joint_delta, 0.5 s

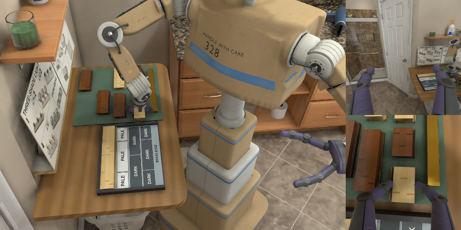R joints 76 25 -132 104 -69 -13 34, 206 -346 25, -24 -35 -90, -74 66 -6, 46, tips 0 -31 147, 0 32 147. L joints -3 52 53 113 -75 32 155, 371 378 467, 65 -76 -7, -76 -65 2, 126, tips 0 75 146, 0 -74 147. Torso joints 652. Base. Camera 952 498 1119, -54 -46 -71, -66 75 1

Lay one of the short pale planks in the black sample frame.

R519508507530485506515482t500525491i500463486
